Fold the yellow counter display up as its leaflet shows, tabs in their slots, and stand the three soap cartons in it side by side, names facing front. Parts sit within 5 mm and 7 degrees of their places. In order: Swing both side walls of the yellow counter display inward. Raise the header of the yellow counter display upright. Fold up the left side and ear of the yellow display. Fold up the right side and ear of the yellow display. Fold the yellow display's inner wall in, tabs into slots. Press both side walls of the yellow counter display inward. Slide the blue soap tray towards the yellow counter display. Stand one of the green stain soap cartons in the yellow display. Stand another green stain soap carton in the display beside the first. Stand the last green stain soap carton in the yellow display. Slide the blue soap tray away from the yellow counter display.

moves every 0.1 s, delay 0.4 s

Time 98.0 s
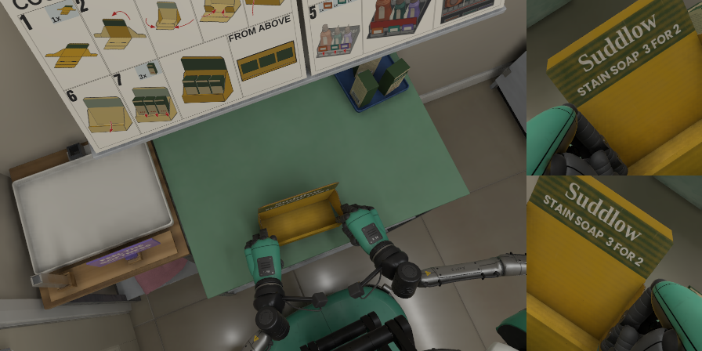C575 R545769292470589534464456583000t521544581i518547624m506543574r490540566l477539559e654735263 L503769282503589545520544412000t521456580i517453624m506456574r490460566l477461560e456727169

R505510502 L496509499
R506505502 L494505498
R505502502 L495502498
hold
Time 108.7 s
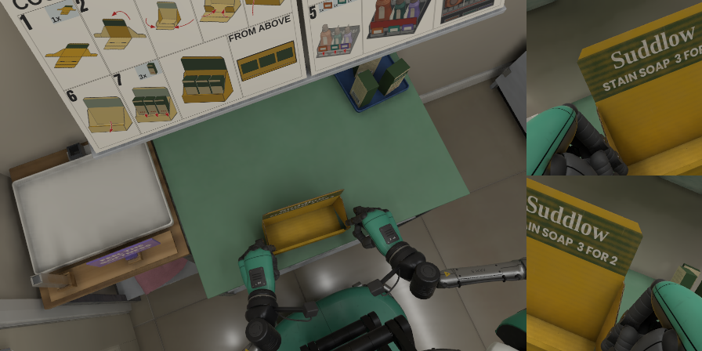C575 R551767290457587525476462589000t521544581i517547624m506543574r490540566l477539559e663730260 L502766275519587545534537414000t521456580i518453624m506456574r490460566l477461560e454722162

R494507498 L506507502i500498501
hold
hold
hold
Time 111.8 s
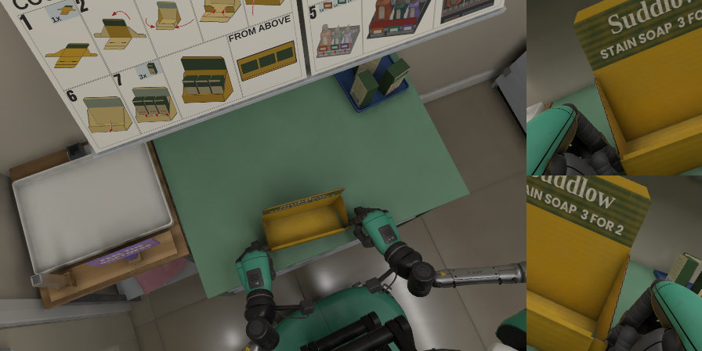C575 R553776291459587527476462589000t521544581i517547624m506543574r490540566l477539559e663732258 L500775276516588545535538414000t521456580i516446626m506456574r490460566l477461560e457726162

hold
R487499494i500502500 L517499501i503514495
R486499493i500503500 L518499501i503515495
R486499493 L519499501i503515494
hold
Ri500502500 Li503516494
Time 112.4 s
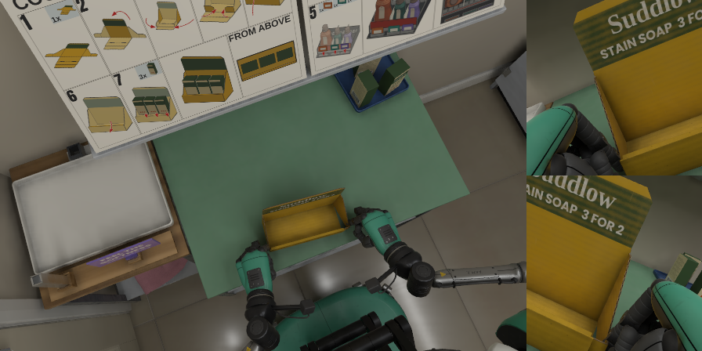C575 R552776291460587527476462589000t521544581i517548624m506544574r490540566l477539559e663732258 L500776276515588545535538414000t521456580i516447626m506456574r490460566l477461560e457726162

Ri500502500
hold
R487500494 L517500501i501512495
R490499494i500501500 L512500501i501508496
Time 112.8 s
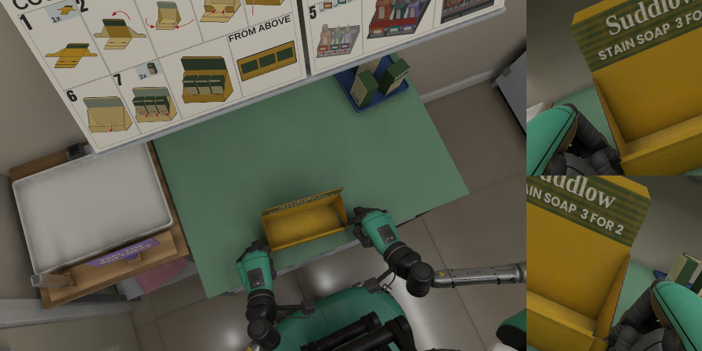C575 R552776291460588527476462589000t521544581i517549625m506544574r490540566l477539559e663732258 L500775276515588545535538414000t521456580i517449626m506456574r490460566l477461560e457727162

R490499494
Ri501498499 L512500502i501504498
L511500502i501504498
Li501503499
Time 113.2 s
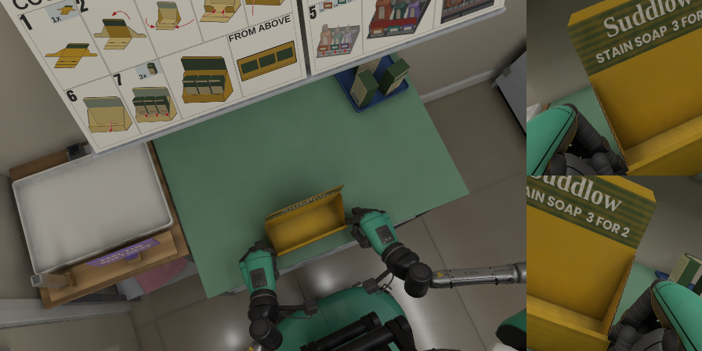C575 R551776291459587527476462589000t521544581i516552626m506543574r490540566l477539559e662733258 L502775276516588545534538414000t521457581i519461621m506456574r490460566l477461560e457727162

Ri501496499 L510500502i500501499
R494499494 L508500502i500501500
R497499495i501495498 L505500501i499500500
R499499496i501494498 L503500500i499496502
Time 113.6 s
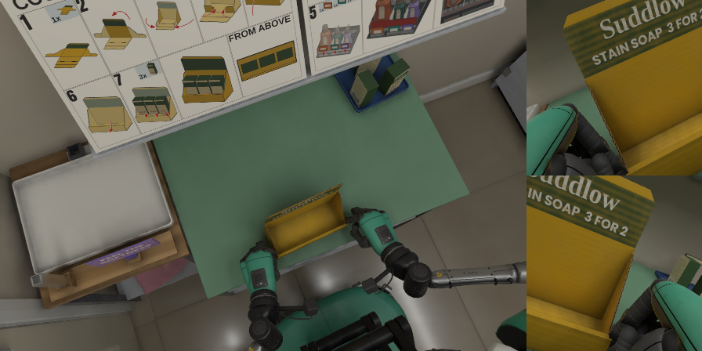C575 R551776291459587527477462589000t521544581i516554626m506543574r490540566l477539559e662733258 L503775276517588545534537414000t521458581i519462621m506456574r490460566l477461560e457727162

R501500498i501494498 L499500499
R506500500 L495500498i499497501
R511498503499500499500e509487504 L488499497500501499500i499497501
R517488508495501495500e511479511 L473491498497507500500
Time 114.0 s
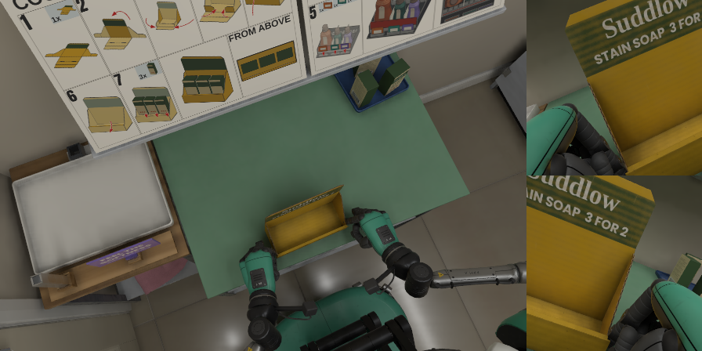C575 R551776291458587526476462589000t521544581i517551625m506543574r490540566l477539559e662733258 L503775276518588545534537413000t521457581i518460622m506456574r490460566l477461560e457726162

R520478513491502491500 L461482499494514501500i500498501
R517475517491502489500 L461479499493515501500
R512477519492501490500 L468480499494512501500i500498501
R509479521493501491500 L472482498495511501500
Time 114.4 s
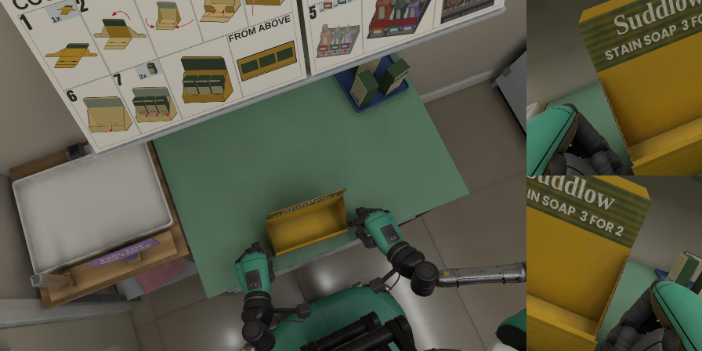C575 R554775291459588524476463590000t521544581i518545624m506543574r490540566l477539559e665730258 L500775275520587544532537413000t521457581i518455623m506456574r490460566l477461560e456724161

R510478519494501492500 L474483497496510501500
R510477515495501493500 L475484497496509501500
R510477512495501493500 L476485496495509501500
R511477512495501493500 L476485496495509502500
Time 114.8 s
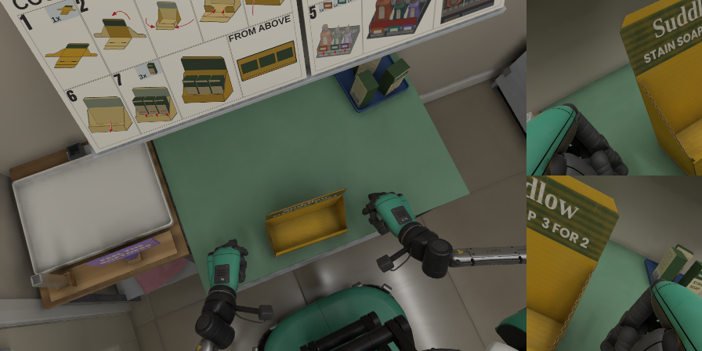C575 R561766298472595514473478594000t521544581i518545624m506543574r490540566l477539559e668721264 L485768274526591531514529405000t521456580i518453624m506456574r490460566l477461560e447705160

R514472514494501491500 L472482496494512502500
R518465516493501489500 L466477495492515502500
R514471512494501491500 L474480496494513501500
R507486505 L489490498
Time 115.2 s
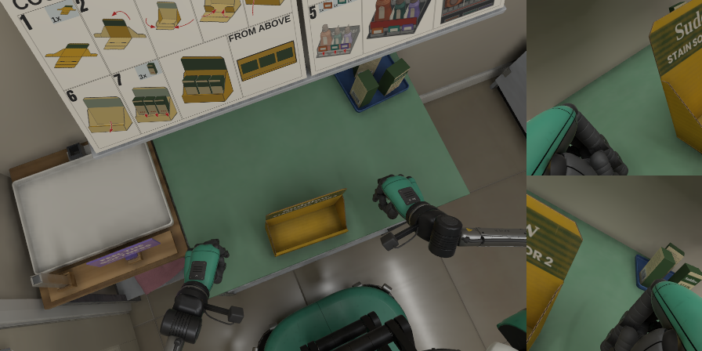C575 R566757304482598507473488595000t521544581i518545624m506543574r490540566l477539559e667715268 L475761272527594522501522403000t521456580i518453624m506456574r490460566l477461560e446696159

hold
hold
L500500499
hold
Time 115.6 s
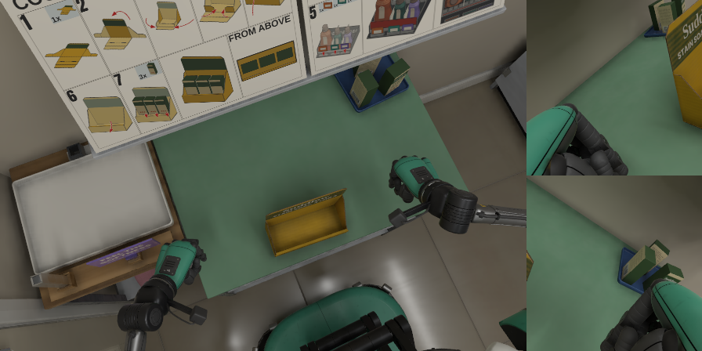C575 R572746309494600499473499596000t521544581i518545624m506543574r490540566l477539559e666710272 L464754269528596509484514402000t521456580i518453624m506456574r490460566l477461560e446694160

Ri500503501
Rt499500511i499514504m500500506
Rt497490531i498533505m499506525
Rt495465543i502547503m499530545l501500500
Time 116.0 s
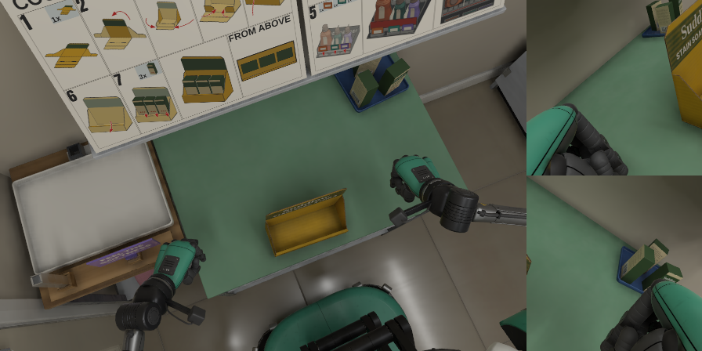C575 R572746309495600499473499596000t521544581i518545624m506543574r490540566l477539559e666710272 L464754269528596509484514402000t521456580i518453624m506456574r490460566l477461560e445694160

Rt495448531i506546497m500552542
Rt497454513m501552525l501500500
Ri504518496m501532507
Rt500490498i502509497m501517500
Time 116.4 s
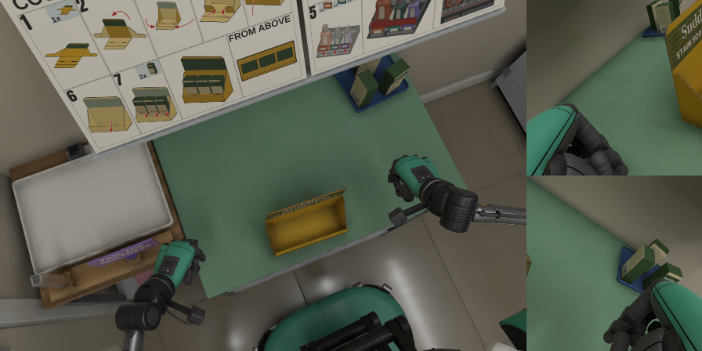C575 R572746309495600499473499596000t520541601i516565628m505545591r490540566l477539559e666710273 L464754269528596509484514402000t521456580i518453624m506456574r490460566l477461560e445694160

hold
hold
Rm500502500
hold
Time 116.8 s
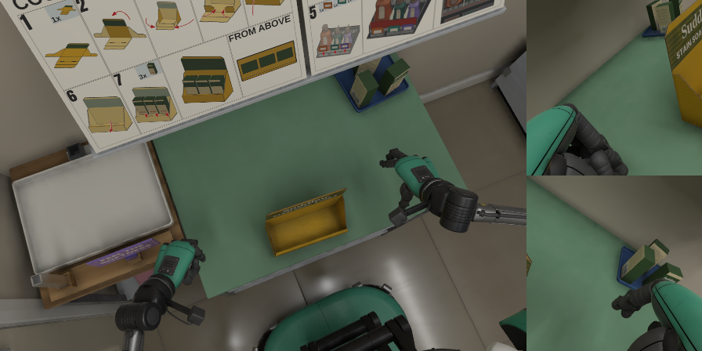C575 R572746309495600499473499596096t515490624i522602626m506600626r490540566l478539559e666710273 L464754269528596509484514402000t521456580i518453624m506456574r490460566l477461560e445694160

R502502505501500500500t500510501i501497500m500494500
R505506515504499501500t499516501i501492500m500488500
R507510523507499501500t499515501i501492499m500488500
R509511526508499501500t500513500m500488500
R508511525509499502500t500513500i500494499m500488500
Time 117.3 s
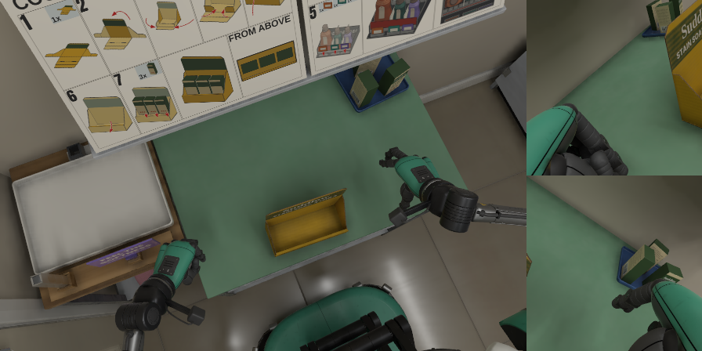C575 R572746309495600499473499596096t516488623i523601626m506606625r490540566l478539559e666710273 L464754269528596509484514402000t521456580i518453624m506456574r490460566l477461560e445694160

R508511525509499502500t500514500i500489500m500488500
R508510525508499502500t500513500i500487500m500488500
R508510525508499502500t500510500i500488500m500488500
R508511525508499502500t500509500i500488500m500488500
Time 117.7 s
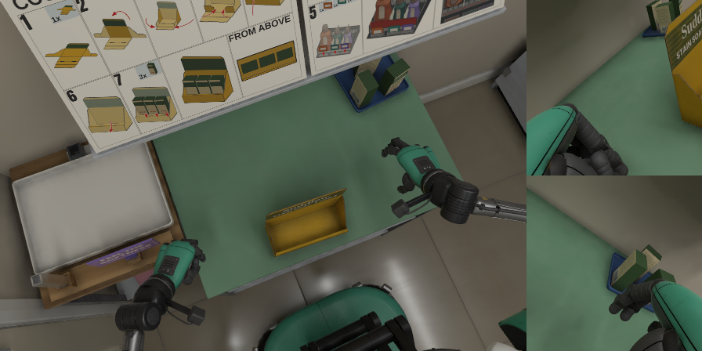C575 R575750318493599508472490595070t515507624i524592625m506591625r490540566l478539559e668709270 L464754269528596509484514402000t521456580i518453624m506456574r490460566l477461560e445694160

R508511525509499502500t500508500i500488500m500488500e503498497
R508511525509499502500t500509500i500488500m500488500
R508510525508499502500t500502499i500498499m500498499
R508511525508499502500t501516495i499492498m500492497r500500498l501500498
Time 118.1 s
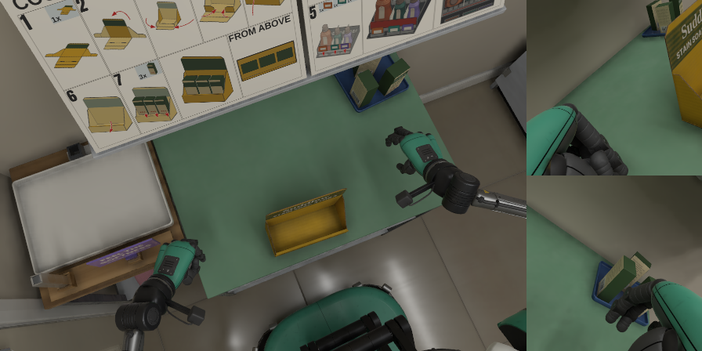C575 R578755329490598519471479593040t515522624i524577625m506576625r490540566l478539559e671708268 L464754269528596509484514402000t521456580i518453624m506456574r490460566l477461560e445694160

R507511526508499502500t500502500i500496500m500497500r500501500l501500500
R507511525508499502500t501508498i499495499m500495499r500500499l501500500
R507511524508499502500t502518493i499490497m499490496r500501498l500500498
R506510523507499501500t500496501i500501500m500501500r500500501l500500501
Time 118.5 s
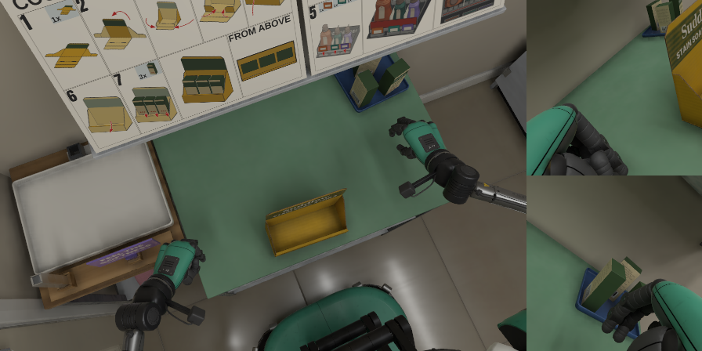C575 R581759340487594530470467590021t515529624i524566625m506565625r490540566l478539559e671708267 L464754269528596509484514402000t521456580i518453624m506456574r490460566l477461560e446694160

R504511521506499501500t500504499i500497500m500497500r500500499l500500499
R502510520505499501500t499487505i501505503m501506504r500500502l500500502
R500510518504500501500t500501500i500501500m500500501r500499500l501500500
R498508516503500501500t499493502i500502501m500503501r500500501l500500501
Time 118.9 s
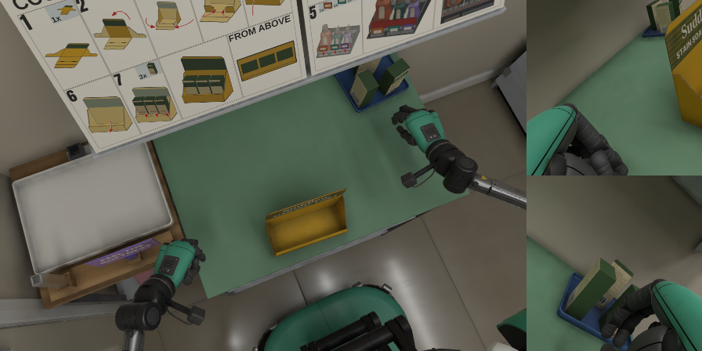C575 R583764351484590540470457585000t516545619i523557623m506556622r490541564l479539558e670712267 L464754269528596509484514402000t521456580i518453624m506456574r490460566l477461560e446694160

R497507514i500501500
R496507513501500500500
R494507512t500497501
R494508511
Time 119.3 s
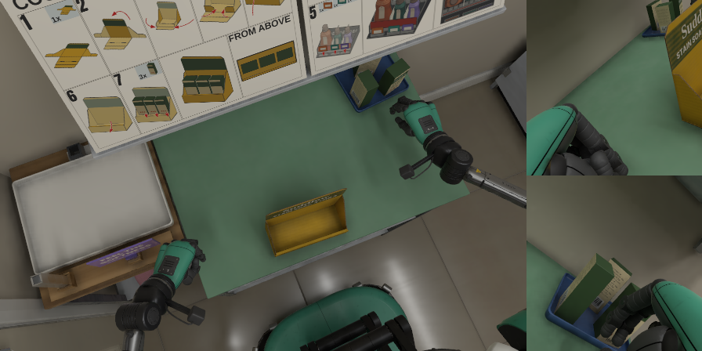C575 R584768359483587545469451582008t516537623i523560625m506559625r490540566l479539559e667717268 L464754269528596509484514402000t521456580i518453624m506456574r490460566l477461560e446694160

R494507511
R496506509
hold
R500500501
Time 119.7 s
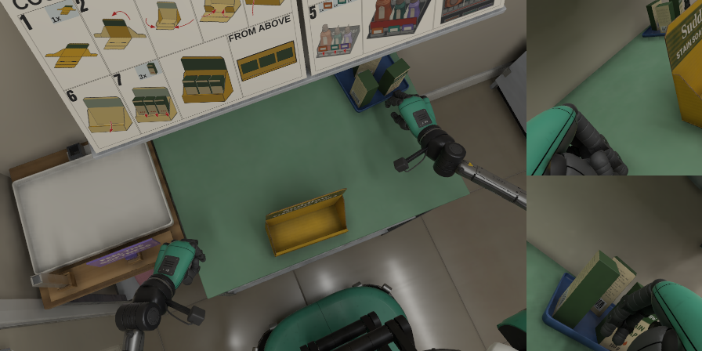C575 R582771364482587546469451581014t515532624i523561625m506561625r490540566l478539559e663721269 L464754269528596509484514402000t521456580i518453624m506456574r490460566l477461560e446694160

hold
hold
hold
R495503508
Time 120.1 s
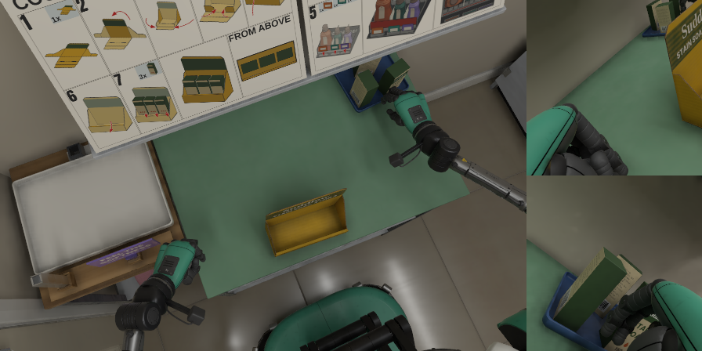C575 R580773367483587546469450581014t515532624i523562625m506561625r490540566l478539559e659723271 L464754269528596509484514402000t521456580i518453624m506456574r490460566l477461560e446694160

R490506516e484505510
R490509517e482506510
R494510512e486506505
R497512506e490508501
R499512501e493508499
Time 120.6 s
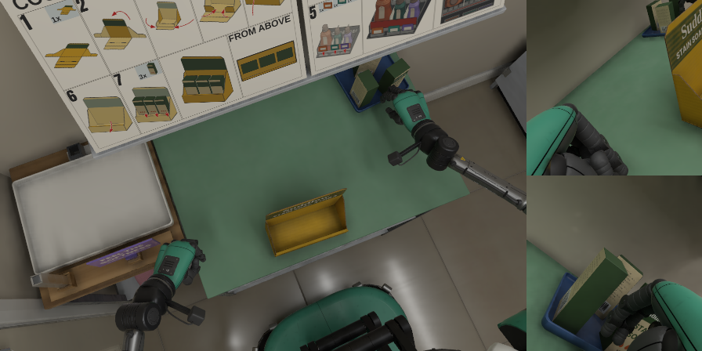C575 R580773368483587547469450581014t515532624i523562625m506561625r490540566l478539559e658724271 L464754269528596509484514402000t521456580i518453624m506456574r490460566l477461560e446694160

R500509499e497505498
R500503500e499502499
Re499501500
hold
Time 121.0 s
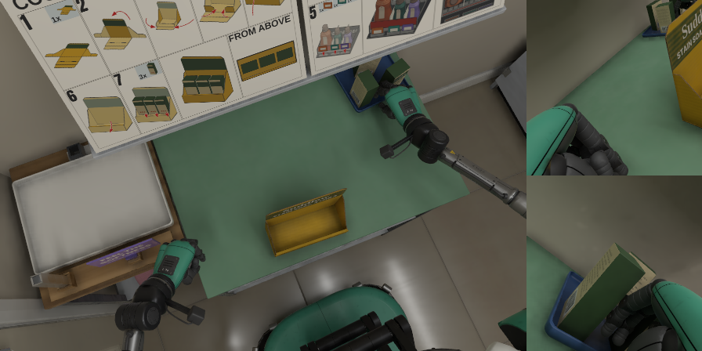C575 R577778374483587546469450581014t515532624i524562625m506561625r490540566l478539559e652726274 L464754269528596509484514402000t521456580i518453624m506456574r490460566l477461560e445694160

Rt500500501i500498500m500498500
R500502500t500503500i500496500m500496500
R500503500
Rt500503500i500496500m500496500
R500502501t500500501i500496500m500496500
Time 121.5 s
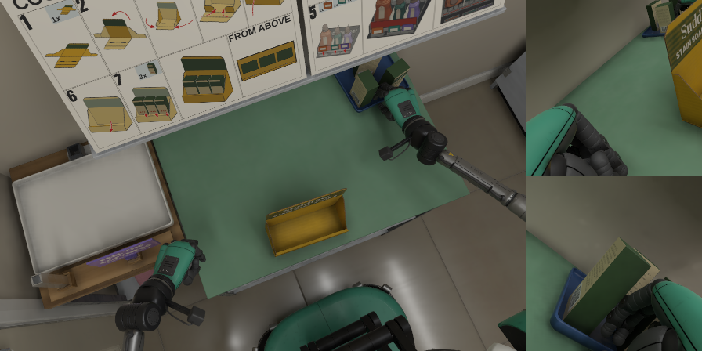C575 R577780374483587547469450581012t515534624i524562625m506561625r490540566l478539559e651727274 L464754269528596509484514402000t521456580i518453624m506456574r490460566l477461560e445694160

Rt500496501i500496500m500496500
Ri500495500m500501500
R501502500i500495500m500501500
R502501498t501511497i499495498m500494498r500500499l501500499
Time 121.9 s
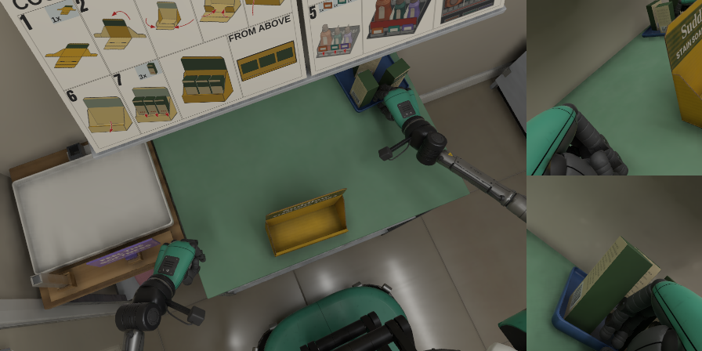C575 R577780374482587547469450581004t515538623i524558625m506557625r490540566l478539559e651728274 L464754269528596509484514402000t521456580i518453624m506456574r490460566l477461560e445694160

R503501495t503524491i497490495m499487494r500500497l501500497
R504500490t504532484i496485492m498483491
R506500484i496484492m498483490r500500497
R508500479i496482491m497482490r500500497l501500498
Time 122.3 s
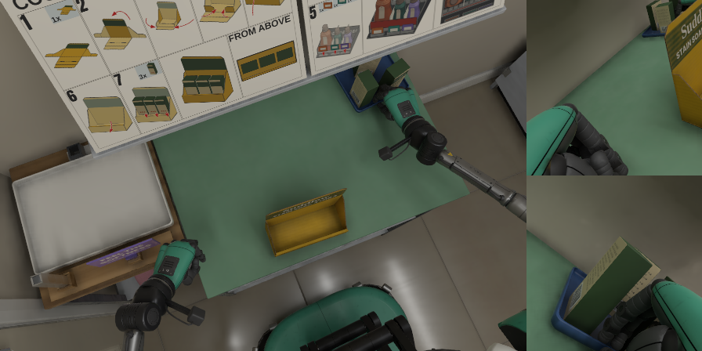C575 R577780374482587547469450581002t515538624i524553626m506556625r490540566l478539559e651728274 L464754269528596509484514402000t521456580i518453624m506456574r490460566l477461560e445694160

R510500476m495482490l501501498
R511500472r500500497l500501498
R512500470r500500497l500500498
R512500468e523489485
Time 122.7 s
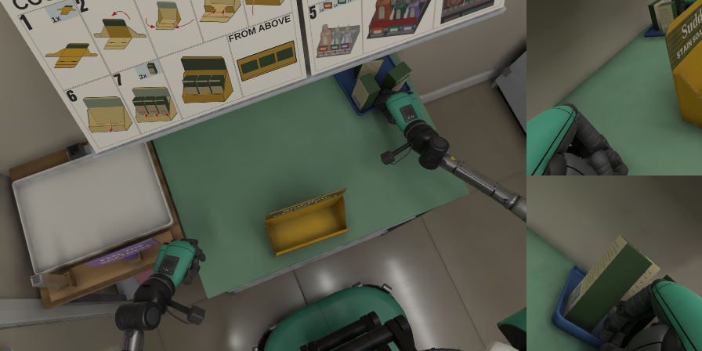C575 R578780370483587547469450581000t516542623i525553625m510555625r490540563l479539557e654727272 L464754269528596509484514402000t521456580i518453624m506456574r490460566l477461560e445694160

R512500467r500501497l500501498e522487486
R512500467e521486486
R512501468e519486487
R511501471i501481491r499501499l500501499e517485489
